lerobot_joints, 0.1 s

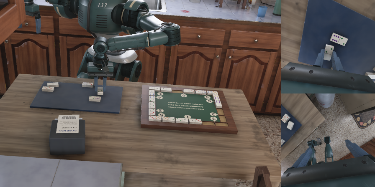R joints 120 53 -97 119 -66 97 -114, 364 -203 1063, 0 0 -100, 0 -100 0, 110. L joints 99 58 -106 115 -89 80 91, 408 248 891, 0 0 -100, 57 -82 0, 24. Torso joints 352. Base. Camera 1523 1001 1647, -78 -38 -50, -48 88 7
{"right_j1.pos": 120.4, "right_j2.pos": 53.3, "right_j3.pos": -96.9, "right_j4.pos": 118.6, "right_j5.pos": -65.7, "right_j6.pos": 96.7, "right_j7.pos": -114.4, "right_grip.pos": 100, "left_j1.pos": 99.2, "left_j2.pos": 58.4, "left_j3.pos": -106.4, "left_j4.pos": 115.5, "left_j5.pos": -89.4, "left_j6.pos": 80.2, "left_j7.pos": 91.3, "left_grip.pos": 22, "t1.pos": 352.3, "forward.pos": 0.0, "left.pos": 0.0, "turn_left.pos": 0.0}

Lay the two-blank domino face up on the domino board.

{"right_j1.pos": 120.4, "right_j2.pos": 53.3, "right_j3.pos": -96.9, "right_j4.pos": 118.6, "right_j5.pos": -65.7, "right_j6.pos": 96.7, "right_j7.pos": -114.4, "right_grip.pos": 100, "left_j1.pos": 101.6, "left_j2.pos": 62.4, "left_j3.pos": -105.4, "left_j4.pos": 116.9, "left_j5.pos": -87.7, "left_j6.pos": 83.6, "left_j7.pos": 88.0, "left_grip.pos": 14, "t1.pos": 352.4, "forward.pos": 0.0, "left.pos": 0.0, "turn_left.pos": 0.0}
